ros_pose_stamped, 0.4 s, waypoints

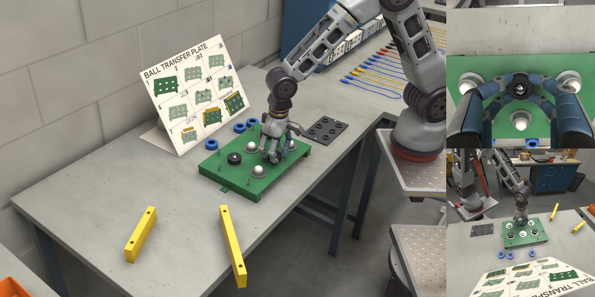R 792 130 56, 0 0 -100, 60 80 0, 22, tips 20 -19 145, 18 20 145, -18 18 144, -18 -19 145. Base. Camera 925 1269 892, 2 -81 -58, -100 -3 1
pose: {position: {x: 0.7915, y: 0.1303, z: 0.0560}, orientation: {x: 0.315, y: 0.949, z: 0.000, w: 0.000}}
gripper: {position: 0.0224}
thumb: {thumb_x: 0.0204, thumb_y: -0.0188, thumb_z: 0.1445}
index: {index_x: 0.0184, index_y: 0.0196, index_z: 0.1448}
middle: {middle_x: -0.0184, middle_y: 0.0183, middle_z: 0.1445}
ring: {ring_x: -0.0184, ring_y: -0.0195, ring_z: 0.1451}
base: {forward: 0.0000, left: 0.0000, turn_left: 0.000}

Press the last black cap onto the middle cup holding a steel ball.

pose: {position: {x: 0.7915, y: 0.1303, z: 0.0550}, orientation: {x: 0.315, y: 0.949, z: -0.002, w: -0.003}}
gripper: {position: 0.0172}
thumb: {thumb_x: 0.0204, thumb_y: -0.0200, thumb_z: 0.1445}
index: {index_x: 0.0184, index_y: 0.0196, index_z: 0.1458}
middle: {middle_x: -0.0184, middle_y: 0.0183, middle_z: 0.1455}
ring: {ring_x: -0.0184, ring_y: -0.0195, ring_z: 0.1462}
base: {forward: 0.0001, left: 0.0001, turn_left: 0.000}
